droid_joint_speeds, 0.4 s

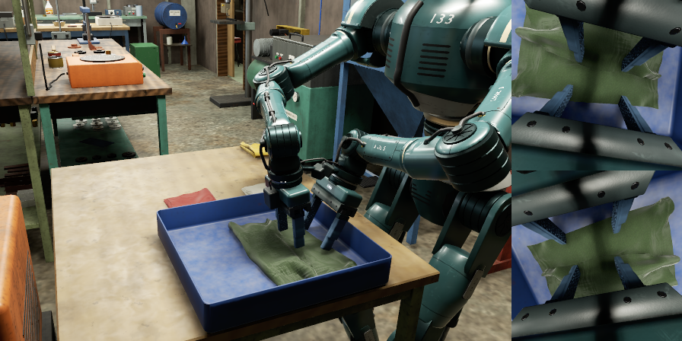R joints 66 5 -88 72 74 -86 -109, 434 34 39, -14 0 -99, 6 100 -1, 63. L joints 66 23 -108 116 31 -80 101, 370 35 23, 43 -4 -90, -8 -100 1, 84. Torso joints 439. Base. Camera 891 757 518, -43 -83 -37, -89 45 2

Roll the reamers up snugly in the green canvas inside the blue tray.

[0.00, 0.00, 0.00, -0.01, 0.00, 0.00, -0.01, 0.42, -0.05, -0.02, -0.02, -0.07, -0.05, 0.04, 0.00, 0.24, -0.001, 0.000, 0.000, 0.000]
